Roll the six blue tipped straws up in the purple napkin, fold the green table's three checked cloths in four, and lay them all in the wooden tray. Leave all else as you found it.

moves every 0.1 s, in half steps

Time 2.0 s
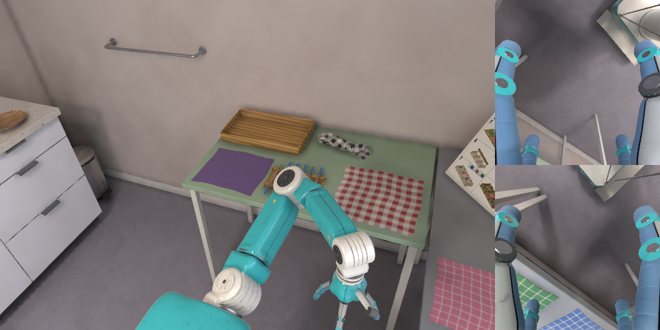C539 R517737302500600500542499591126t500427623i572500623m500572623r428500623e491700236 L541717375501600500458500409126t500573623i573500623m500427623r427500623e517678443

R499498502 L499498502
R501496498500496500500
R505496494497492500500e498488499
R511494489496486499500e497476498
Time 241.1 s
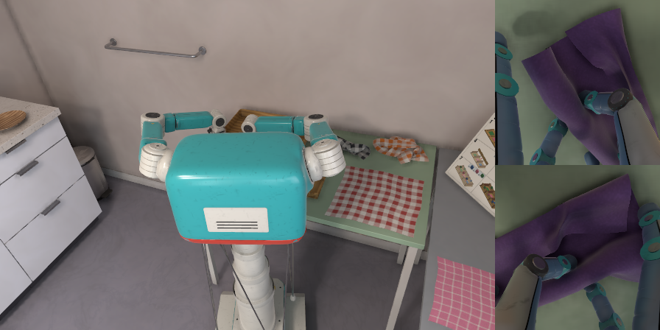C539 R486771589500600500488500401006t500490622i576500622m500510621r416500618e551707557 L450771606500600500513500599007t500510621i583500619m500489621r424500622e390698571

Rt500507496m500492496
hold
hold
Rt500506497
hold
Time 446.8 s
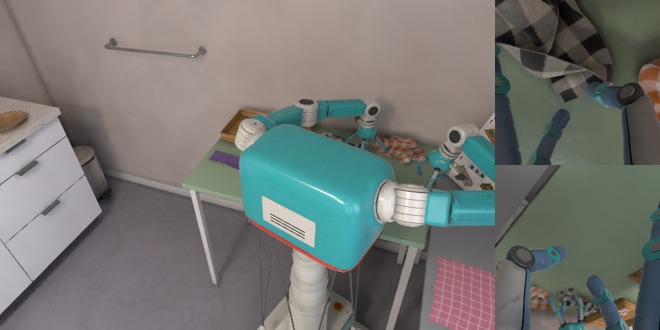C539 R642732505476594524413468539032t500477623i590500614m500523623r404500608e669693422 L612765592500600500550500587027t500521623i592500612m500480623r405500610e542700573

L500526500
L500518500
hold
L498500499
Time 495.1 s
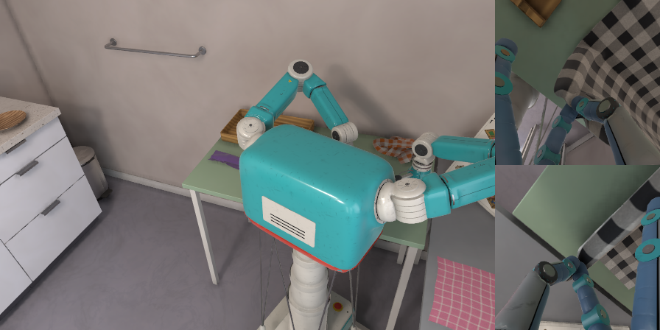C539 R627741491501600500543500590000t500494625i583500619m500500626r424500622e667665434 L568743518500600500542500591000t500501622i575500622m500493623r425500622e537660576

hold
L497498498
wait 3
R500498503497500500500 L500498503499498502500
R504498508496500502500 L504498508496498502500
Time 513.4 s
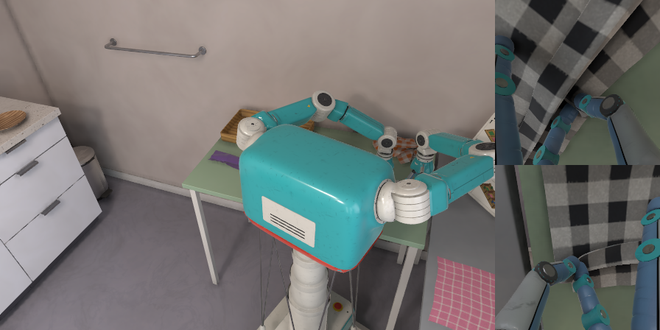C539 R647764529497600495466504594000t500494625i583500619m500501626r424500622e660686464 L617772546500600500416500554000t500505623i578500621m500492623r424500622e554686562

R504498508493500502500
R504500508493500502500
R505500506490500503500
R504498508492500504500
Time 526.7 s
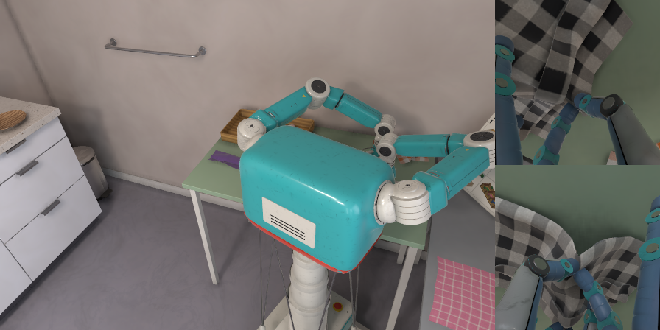C539 R607756518501600505428497570000t500493620i585500617m500504618r425500622e657679469 L612757545500600500413500549000t500505623i578500621m500493623r424500622e550674567

R486466492500490500500 L476464494500490500500
R486466495500490500500 L475464496499490502500
R486466495500490500500 L477466497499490502500
R488464493500490500500 L478466496500490500500
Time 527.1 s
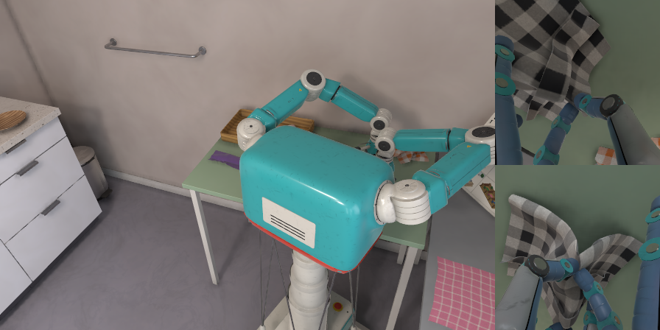C539 R604750517501600506424497565000t500493620i585500617m500504618r425500622e657675469 L608750545500600500410500543000t500505623i578500621m500493623r424500622e546667570

R488466493500490500500 L476466494500490500500
R486466492500490500500 L476464494500490500500
R486466492500490500500 L476466494500490500500
R485470493500490500500 L475474493500490503500
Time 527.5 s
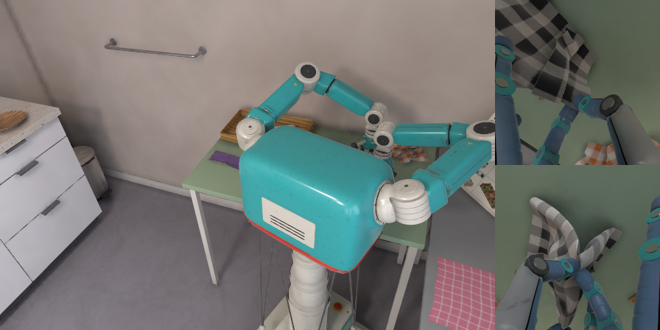C539 R601741515500600506419497558000t500493620i585500617m500504618r425500622e656670468 L602742543500600500406501535000t500503622i578500621m500492623r424500622e541660572

R483476492500490500500e491480505 L474476495500490503500
R504504501500502500500e500502500 L498496499500500500500
Re504516498
Lt500472474m500542454
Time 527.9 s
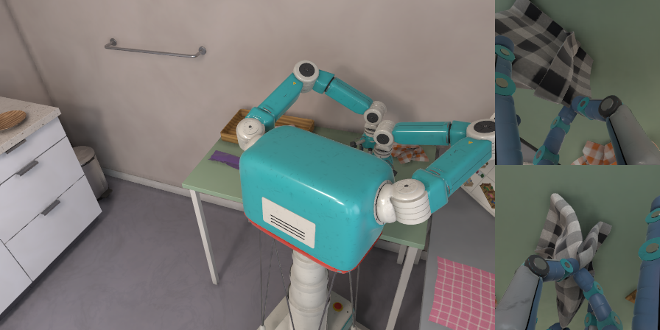C539 R601741515501600506418497557000t500493620i585500617m500504618r425500622e656670468 L602741544501600500406501534000t500501620i578500621m500491624r424500622e541659572

Lt500473475
hold
hold
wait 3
R497496498 L497496498
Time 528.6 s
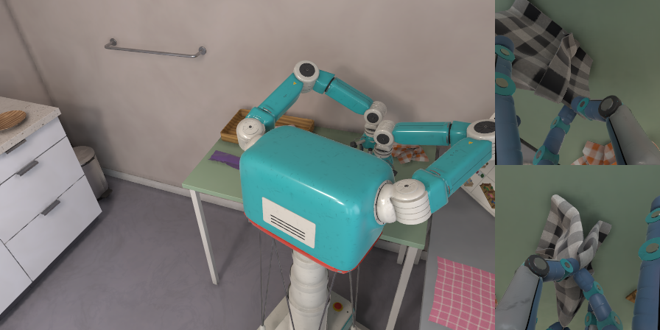C539 R601741515501600506418497557000t500493620i585500617m500504618r425500622e656670468 L602741544500600500406500534000t500501620i578500621m500491624r424500622e541660572

R494492498502498501500 L494492498497498500500
R491488495503496500500 L490488497494496501500
R491486495503496500500 L488486496494496501500
R488484496504496501500 L485484496494494501500
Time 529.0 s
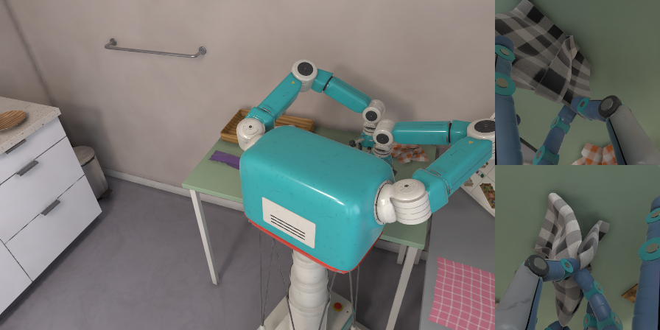C539 R600739515500600507417496555000t500493620i585500617m500504618r425500622e656669468 L600740543500600497405501532000t500501620i578500621m500491624r424500622e539659573

R488482496504494501500 L484482495494494501500
R488482496506494499500 L484482495493494499500
R488484496506494499500 L484484495493494499500
R486484495503494500500 L482486494494494501500
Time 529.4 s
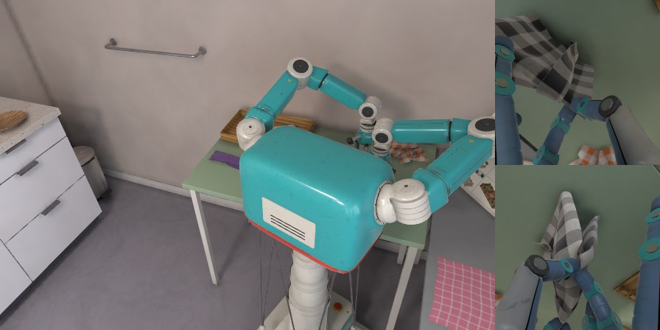C539 R597736514500599511415494552000t500493620i585500617m500504618r425500622e656667468 L597737542500600492404502528000t500501620i578500621m500491624r424500622e535658576

R485486493502494501500 L481486492497494500500
R483488492502492501500 L476488492498492499500
R482490491500492500500 L473490492498492499500
R481492492500492500500 L473490492499494502500
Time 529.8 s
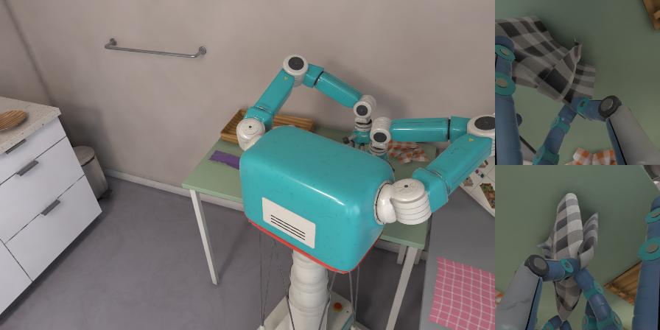C539 R594734513499599512412493547000t500493620i585500617m500504618r425500622e655666469 L592735541501599490403503522000t500501620i578500621m500491624r424500622e531655578

R481492492500492500500 L475490490499494502500
R482492494500494500500 L475492490500492500500
R482492494501494498500 L475492490500492500500
R481492492501492498500 L475492490500494500500e486480499
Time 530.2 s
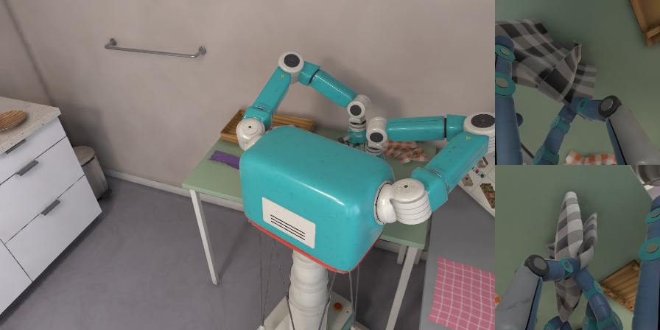C539 R590733511499599512410494542000t500493620i585500617m500504618r425500622e653665471 L586733539501599489401503517000t500501620i578500621m500491624r424500622e528653579

R481492492500492500500 L475492490500494500500e486480499
R482492491500492500500 L475492490500492500500
R481492492500492500500 L473492492500492500500
R481492492500494500500 L473492492500492500500
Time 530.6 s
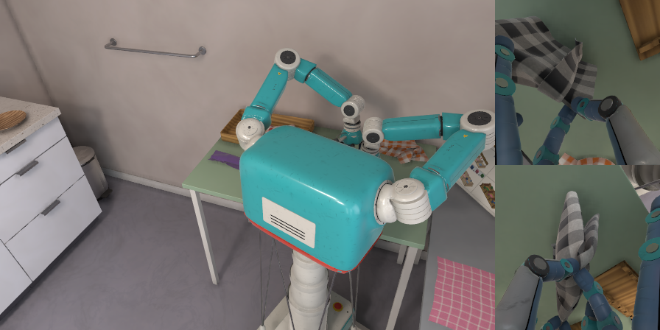C539 R586732510498599512407494537000t500493620i585500617m500504618r425500622e651664473 L582732538502599490401503512000t500501620i578500621m500491624r424500622e524649579

R482492494500494500500 L475492490502492501500
R483490492500492500500 L475492490502492501500
R482490491500492500500 L475492490500494500500
R481492492500492500500 L473492492500494500500
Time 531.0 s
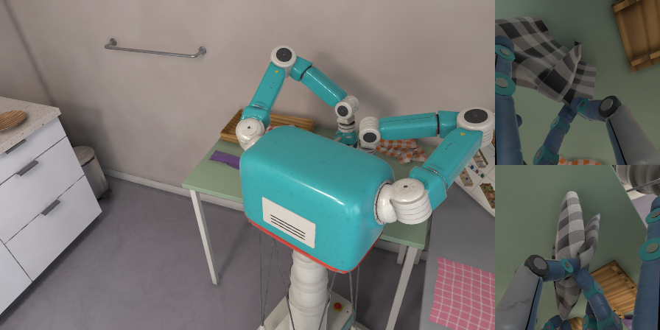C539 R582730509497599512405494531000t500493620i585500617m500504618r425500622e649663475 L575731536502599490400503506000t500501620i578500621m500491624r424500622e521646580

R481494492500492500500 L473492492500492500500m500543453
R482492494500494500500 L475492490500492500500
R482492494500494500500 L475492490500494500500
R482492494500492500500 L476492492500494500500
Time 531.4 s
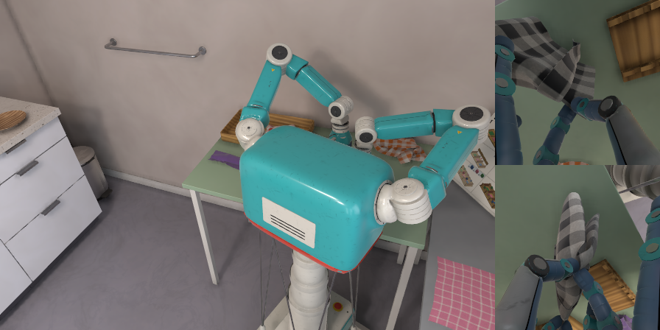C539 R578729507497599512404494527000t500493620i585500617m500504618r425500622e647662478 L570730534503599490400503501000t500501620i578500621m500491624r424500622e518644580

R483492492500494500500 L481492492500494500500
R488494493500496500500 L485494493500496500500
R492496497 L488494496499496502500
R497496498500498500500 L492496497
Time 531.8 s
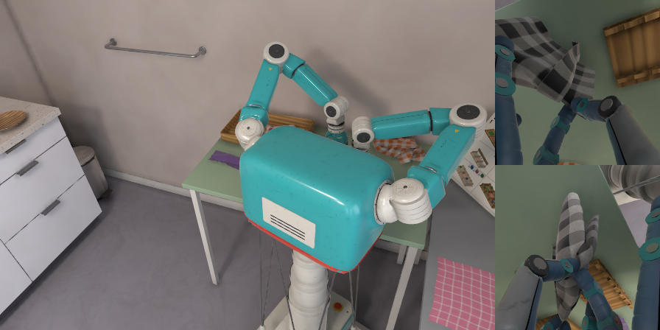C539 R575728506496599511403494523000t500493620i585500617m500504618r425500622e645661479 L566729533503599490400502497000t500501620i578500621m500491624r424500622e515642580

L497498498500500500500
R498498499
hold
R498498499
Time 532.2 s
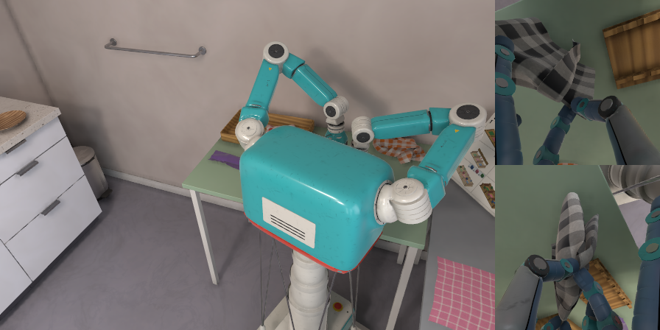C539 R575728506496599511403494523000t500493620i585500617m500504618r425500622e645661479 L566729533503599490400502497000t500501620i578500621m500491624r424500622e515642580

hold
hold
hold
hold
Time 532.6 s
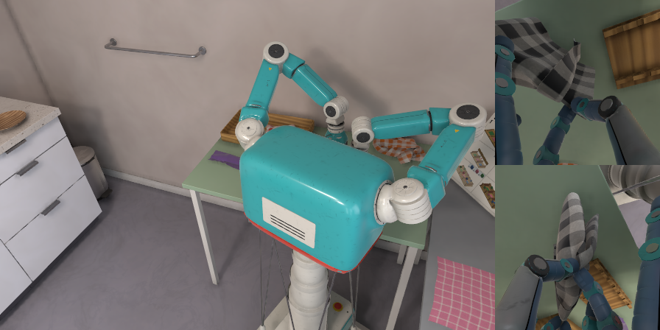C539 R575728506496599511403494523000t500493620i585500617m500504618r425500622e645661479 L566729533503599490400502497000t500501620i578500621m500491624r424500622e515642580

hold
hold
hold
R500502500 L500502500
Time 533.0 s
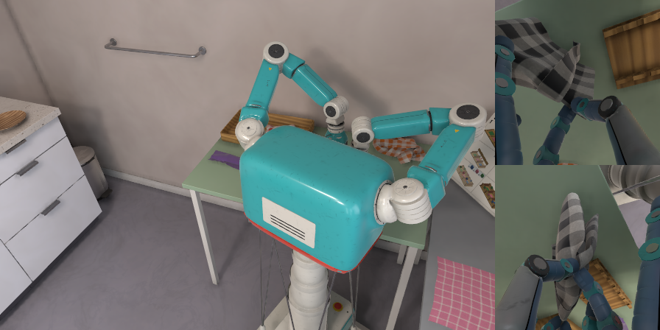C539 R575728506496599511403494523000t500493620i585500617m500504618r425500622e645661479 L566729533503599490400502497000t500501620i578500621m500491624r424500622e515642580

R503506500 L504506501
R507512501500500503500 L506512502
R509518502 L508516503
R510522503 L510518503
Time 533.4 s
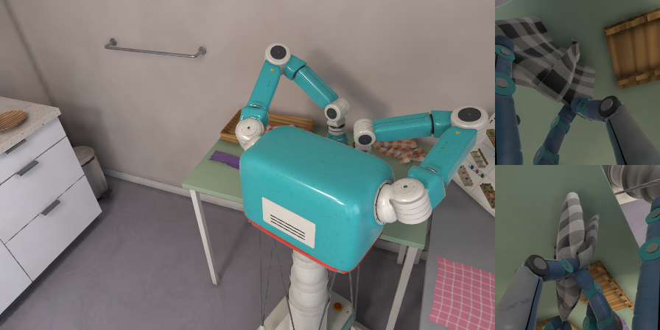C539 R577731507495599511403493523000t500493620i585500617m500504618r425500622e647664478 L568732534503599490400502497000t500501620i578500621m500491624r424500622e517644581

R510522503499498502500 L512520504499500502500e518510496
R514520505 L514520505e520512498
R516518505500500503500 L516518505500498503500
R518514506499500504500 L518514506499500504500
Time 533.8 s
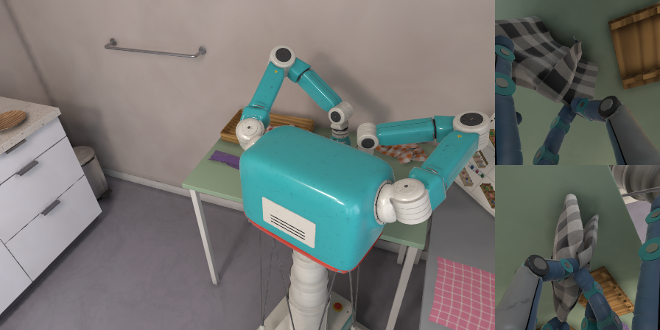C539 R580736508494599511403491522000t500493620i585500617m500504618r425500622e650668477 L571737535501599490400501496000t500501620i578500621m500491624r424500622e521647580

R521510506498500506500 L522510507498500503500
R525508507498500506500 L525508507498500503500
R527508508499500504500 L527506508499500504500
R527508508499500504500 L527506508499500504500t500474476
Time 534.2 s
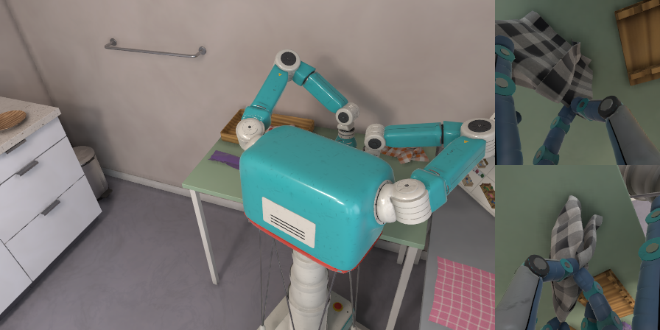C539 R585739510489599510403487522000t500493620i585500617m500504618r425500622e654672472 L576739537497599488400497496000t500501620i578500621m500491624r424500622e525651580

R524508508498500506500 L524508508498500506500
R524508508498500506500 L524508508498500506500
R524510508499500504500 L524510508499500504500
R524512506499500504500 L522512507499500504500
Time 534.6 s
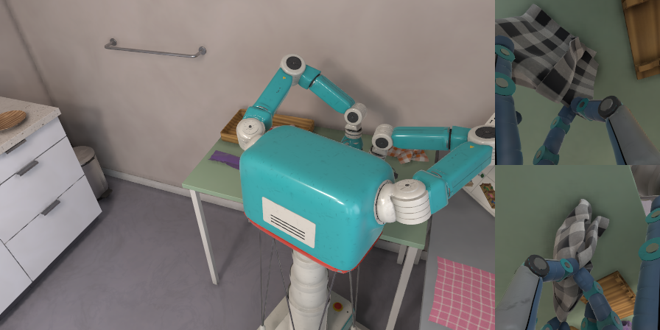C539 R591741512485599508404484523000t500493620i585500617m500504618r425500622e658675467 L582742539493599487400493497000t500501620i578500621m500491624r424500622e530656579

R521514506498500506500 L521514506498500506500
R522514507498500506500e508512486 L522514507498500506500
R522514507498500506500e508510486 L522514507499500504500
R521514506498500506500 L522514507498500506500
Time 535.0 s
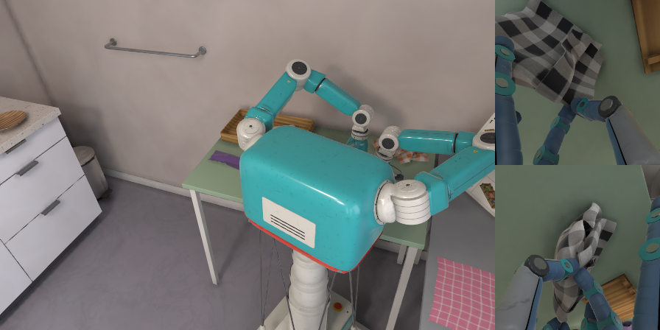C539 R595744513481598507405480523000t500493620i585500617m500504618r425500622e660678464 L586745540489598485401488497000t500501620i578500621m500491624r424500622e535661578

R521514506498500506500 L522514507498500506500
R521516506498500506500 L521516506499500504500e521518489
R521516506498500506500 L519516508498500506500e521520489
R521516506498500506500 L519516508498500506500e520526490
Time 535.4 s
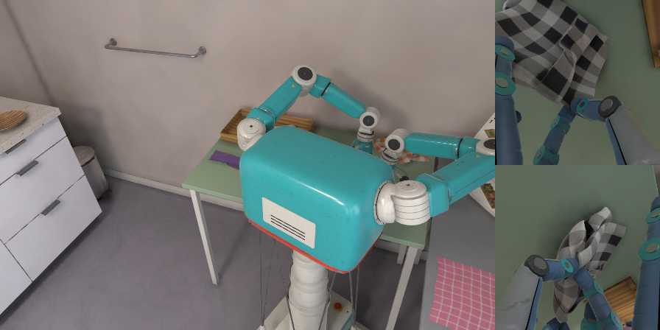C539 R601749515476597505406476523000t500493620i585500617m500504618r425500622e662681461 L592749542484597484402483497000t500501620i578500621m500491624r424500622e539666576

R519518508498500506500 L521516506498500506500e523526487
R518518506498500506500 L519518505498500506500
R519516505498500506500 L518516506498500506500
R518518503498500506500 L518518506498500506500
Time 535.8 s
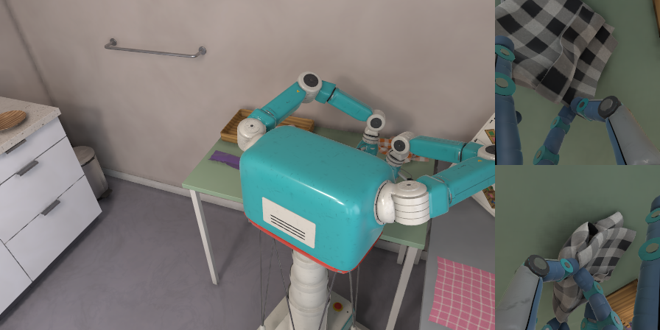C539 R605753517472596503407472524000t500493620i585500617m500504618r425500622e663685458 L595753543479596482402479497000t500501620i578500621m500491624r424500622e544672573

R516520505499500507500 L518520506498500506500
R515522504498500506500 L515522504498500506500
R515522504498500506500 L513522503498500506500
R512522504497500508500 L514522505498500506500
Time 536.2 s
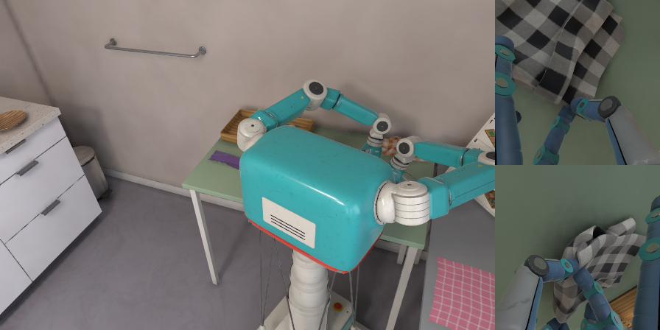C539 R609758518467594502409467524000t500493620i585500617m500504618r425500622e664690457 L599759545474594480404473498000t500500620i578500621m500491624r424500622e548679570

R512522504498500506500 L514522505498500506500
R510522503498500506500 L512522504499500504500
R510518503498500506500 L510518503499500504500
R509514502499500504500 L509512502499500504500
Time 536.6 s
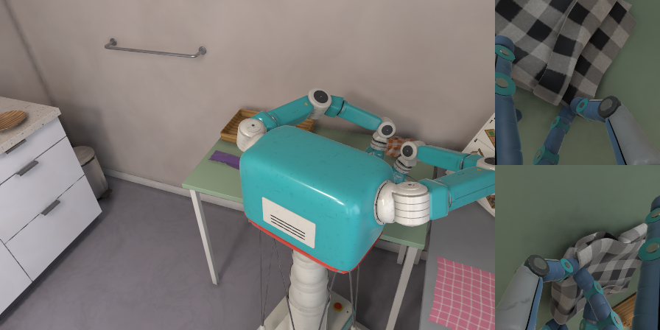C539 R611763519462592500410463525000t500493620i585500617m500504618r425500622e663695456 L602764546470593478405469498000t500500620i578500621m500491624r424500622e552686565

R507508501 L504508501
L502504501
R498498499
hold
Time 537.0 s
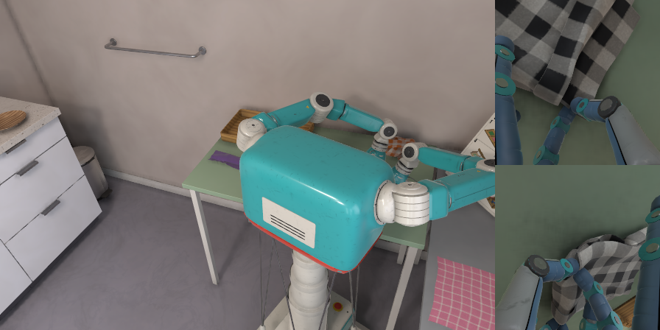C539 R612765519461592500411462525000t500493620i585500617m500504618r425500622e663696456 L603765546469592478405468498000t500500620i578500621m500491624r424500622e553688564

hold
Lt500478480i502500499m500540459r498500499
Lt500494493i508500495m500523481r491500495
Lt500514501i513500491m500498496r487500493
Lt500521503i512500492m500487499r484500490
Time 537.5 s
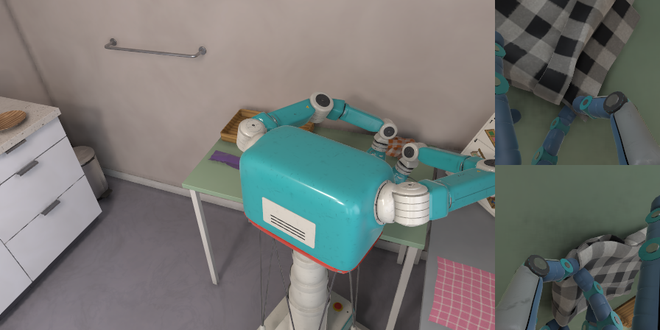C539 R612765519461592500411462525000t500493620i585500617m500504618r425500622e663696456 L603765546469592478405468498000t500503619i585500617m500491622r417500618e553688564

R498498499499500502500 Lt500523505i511500492m500484501r487500491
Lt500513502i507500494m500487502
Lt500503501m500495501
Lt500499500i501500499
